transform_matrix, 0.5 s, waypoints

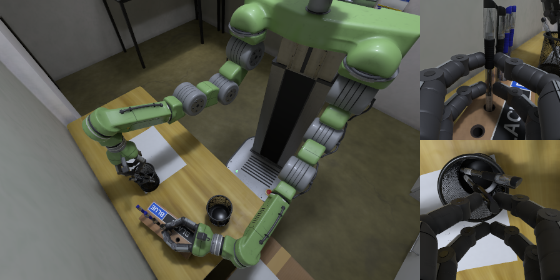R 653 -296 133, 1 0 -100, 91 -42 0, 9, tips 18 -14 146, 18 11 146, -18 6 146, -18 -7 146. L 727 -46 91, 41 -91 -1, -91 -41 -2, 5, tips 18 9 146, 18 -11 146, -18 -10 146, -18 10 146. Base. Camera 732 172 805, -43 -39 -82, -63 78 -4
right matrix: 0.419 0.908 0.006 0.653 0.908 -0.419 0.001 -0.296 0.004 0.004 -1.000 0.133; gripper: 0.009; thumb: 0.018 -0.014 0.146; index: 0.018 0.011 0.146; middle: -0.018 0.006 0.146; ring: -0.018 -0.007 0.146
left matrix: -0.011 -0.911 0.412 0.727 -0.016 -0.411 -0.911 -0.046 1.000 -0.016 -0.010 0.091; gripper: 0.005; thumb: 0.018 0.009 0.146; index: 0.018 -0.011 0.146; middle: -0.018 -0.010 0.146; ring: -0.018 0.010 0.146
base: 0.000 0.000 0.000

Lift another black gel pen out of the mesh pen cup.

right matrix: 0.423 0.900 0.106 0.619 0.903 -0.428 0.033 -0.292 0.075 0.082 -0.994 0.180; gripper: 0.000; thumb: 0.018 -0.010 0.144; index: 0.018 0.005 0.144; middle: -0.018 0.000 0.144; ring: -0.018 -0.001 0.143
left matrix: -0.010 -0.911 0.412 0.726 -0.018 -0.412 -0.911 -0.043 1.000 -0.017 -0.012 0.088; gripper: 0.012; thumb: 0.018 0.012 0.146; index: 0.018 -0.014 0.147; middle: -0.018 -0.014 0.147; ring: -0.018 0.013 0.146
